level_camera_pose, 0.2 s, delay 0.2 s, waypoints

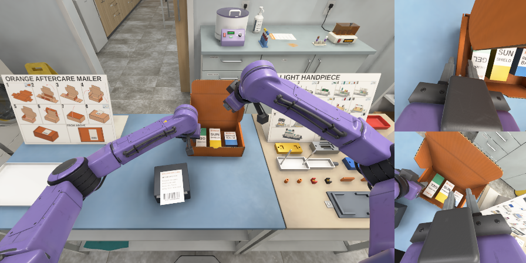R 119 386 474, -12 79 61, 72 -35 60, 28. L -33 578 467, 2 93 37, 100 0 -7, 30. Base. Head 0 49. Camera 629, 0 75 66, 100 0 0
R530596368488579561572465560028 L492645367502593537600500493030 B500500500 E500500

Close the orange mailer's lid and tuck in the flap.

R523590373489583554557461572033 L491633365503593537600500493036 E498499
